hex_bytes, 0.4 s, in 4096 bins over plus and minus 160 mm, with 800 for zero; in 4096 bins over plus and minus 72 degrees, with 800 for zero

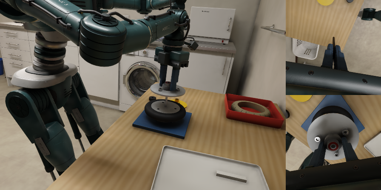R 100 226 649, -1 100 -1, 64 0 -77, 39. L 149 137 954, -1 100 -1, -96 0 29, 5. Base. Camera 371, 2 38 92, 100 -6 0

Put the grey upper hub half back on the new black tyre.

80080087C800800800BC9800800800800800800FFE800800800
